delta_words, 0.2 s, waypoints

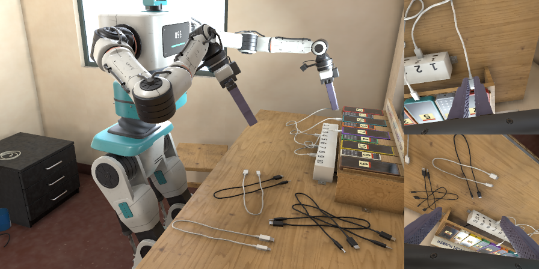R 136 333 987, 52 85 -6, -2 8 100, 128. L 564 443 1427, 32 94 -13, 36 0 93, 11. Base. Camera 557, 0 37 93, 100 0 0

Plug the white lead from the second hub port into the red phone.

R right 0 L right 9 up 1 near 5 tipaway 0 close 11 B500500500
